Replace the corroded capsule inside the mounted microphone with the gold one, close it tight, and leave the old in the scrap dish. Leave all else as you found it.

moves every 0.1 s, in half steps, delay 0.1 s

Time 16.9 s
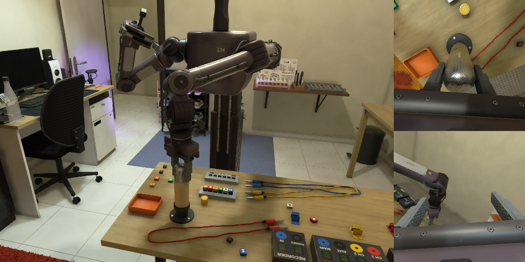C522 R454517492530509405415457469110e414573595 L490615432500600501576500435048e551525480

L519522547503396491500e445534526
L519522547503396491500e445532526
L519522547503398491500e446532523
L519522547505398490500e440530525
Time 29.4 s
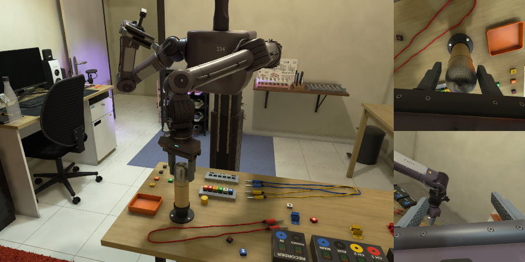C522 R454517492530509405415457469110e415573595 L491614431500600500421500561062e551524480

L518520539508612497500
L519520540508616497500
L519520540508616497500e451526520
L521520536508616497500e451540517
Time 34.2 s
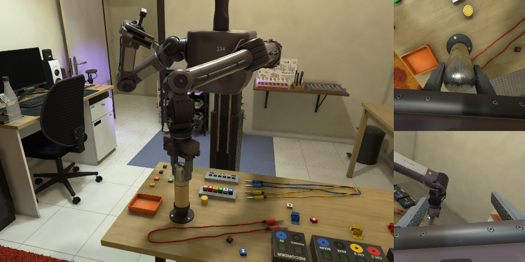C522 R454517492530509405415457469110e415573595 L491615432500600501582500442048e550524481

L516522544505394492500e448538522
L516522544503394491500e443536522
L516520544503394491500e444530527
L517520544503396491500e444530524
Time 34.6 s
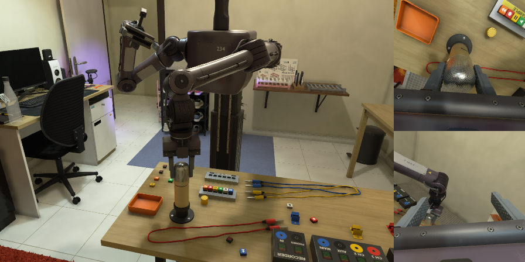C522 R454517492530509405415457469110e415573595 L490614432500600501593500536048e551525480

L516520544503396491500e444534524
L516520544503396491500e444532524
L516520544505396490500e438530526
L516520544505396490500e438530526
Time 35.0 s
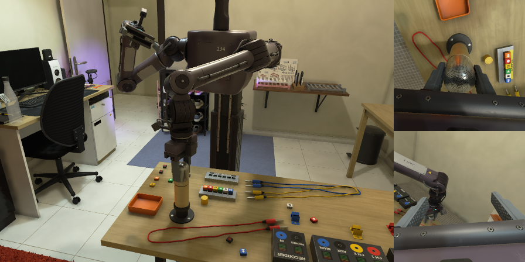C522 R454517492530509405415457469110e415573595 L490614432499600501543500590048e551525480

L516520544505398490500e440530525
L517520544505398490500e440530525
L517520544506398491500e442532525
L516520544506408491500e442528528
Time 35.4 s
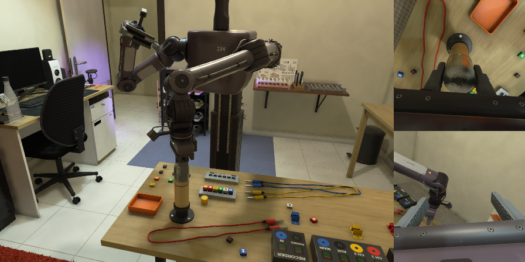C522 R454517492530509405415457469110e415573595 L490614432500600500459500591048e551525480

L516520544506424491500e441528526
L517520544507452493500e444532524
L516520544506484494500
L517520541506502494500
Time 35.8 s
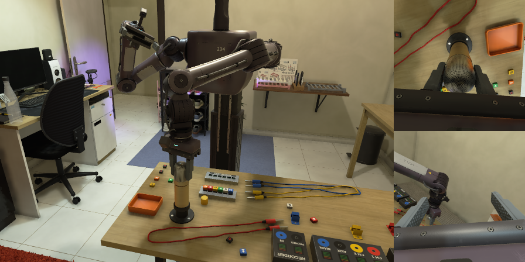C522 R454517492530509405415457469110e415573595 L490614432500600501413500549048e550525480

hold
hold
L515520542506508494514
hold
hold
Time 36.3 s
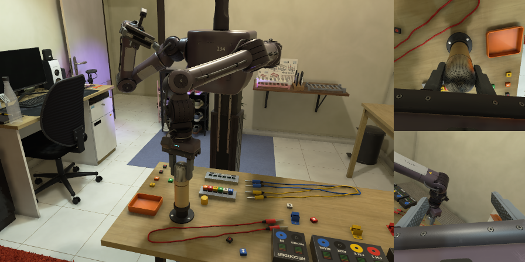C522 R454517492530509405415457469110e415573595 L490614432500600501412500548048e550525481

hold
hold
hold
hold
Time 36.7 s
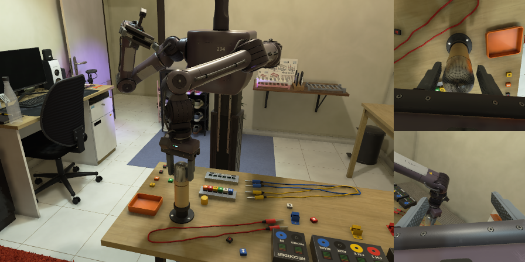C522 R454517491530509405415457469110e415573595 L490615431501600501413500549062e549525481

hold
L521522548507522496500
L521524548508550497500
L519524545508578497500
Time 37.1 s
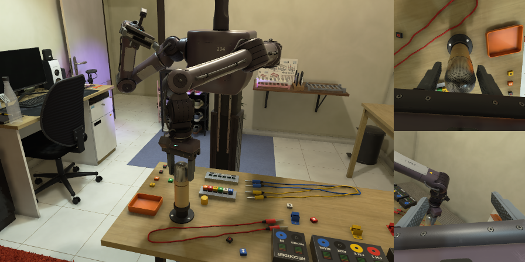C522 R454517492530509405415457469110e415573595 L490614431500600500417500556062e550524481

L519522540508600497500
L517518541506612498500
L520518539505616497500
L522522538507616496500e450534518
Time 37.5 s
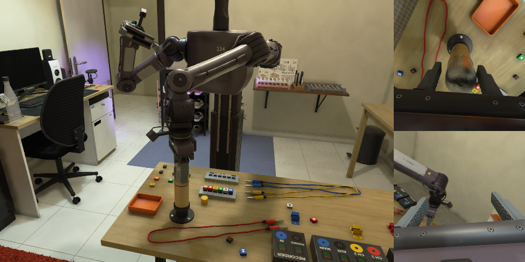C522 R454517492530509405415457469110e415573595 L490614431500600500488500599062e550519482

L519520537508614497500e451544517
L521524536508614497500e451544520
L522522534508616497500e451538517
L521520536508616497500e453540516
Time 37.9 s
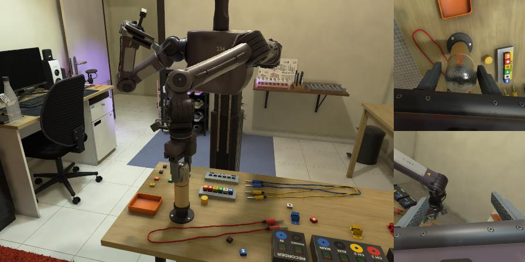C522 R454517492530509405415457469110e415573595 L490614431500600501559499581062e550519482

L518518536506616498500e451544520
L521520536506614498500e454542518
L520522539508616497500e453542516
L521522536507616496500e450542518
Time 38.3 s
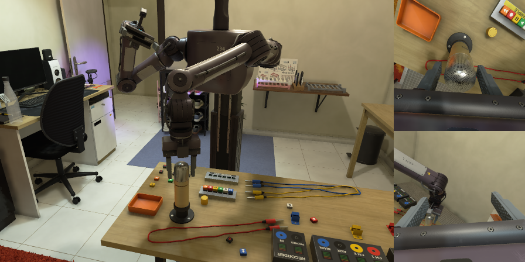C522 R454517492530509405415457469110e415573595 L491614431500600501600500497062e550519481

L520520535506614498500e453542519
L518520536508616497500e451540517
L522522538508616497500e451542520
L519520537508616497500e451542517
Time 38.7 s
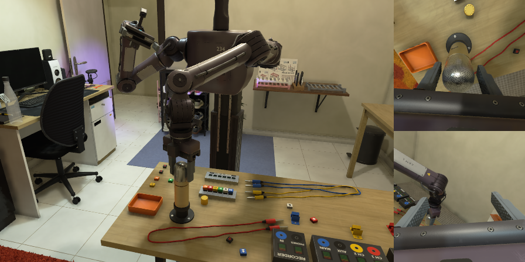C522 R454517492530509405415457469110e415573595 L491615431501600501571500429062e550519482

L521520536508616497500e451540517
L519522537508616497500e450542518
L519522537508616497500e451542517
L519522537508606497500e453538516
